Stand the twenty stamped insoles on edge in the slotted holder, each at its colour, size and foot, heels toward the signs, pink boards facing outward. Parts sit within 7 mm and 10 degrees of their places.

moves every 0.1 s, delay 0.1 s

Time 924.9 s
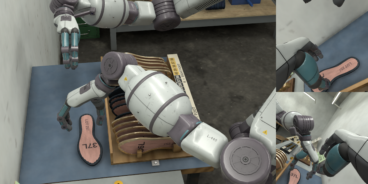C541 R447693501509575435510434425036t521530653i530586655m506586655e525709607 L455731474498600495599502514077t521490653i530393655m506393654e564692398

L502515500
L501523500
L500529500
L499528500e505508502
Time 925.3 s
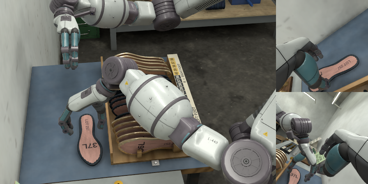C541 R447693501509576435510434425036t521530653i530586655m506586655e525709607 L456736473499600495599502515077t521490653i530393655m506393654e565695399

L500524500
L500517500
L501510501
hold
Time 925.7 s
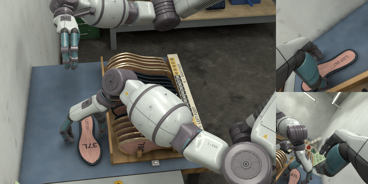C541 R447693500509576435510434425036t521530653i530586655m506586655e525709607 L456746473499600495599502515077t521490653i530393655m506393654e567698400

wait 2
Lt500501500
Lt500498500i500501500m500502500
Lt500495500i500504500m500505500
hold
Lt500495500i500504500m500505500
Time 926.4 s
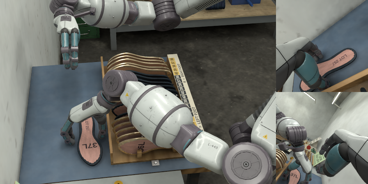C541 R447693501509576435510434425036t521530653i530586655m506586655e525709607 L456747474499600495599502515074t521489653i530395655m506395654e567698400

L500501499t500495500i500504500m500505500
Li500505500m500505500
Lt500495500i500505500m500505500
L500501500499500501500t500501500i500505500m499500500
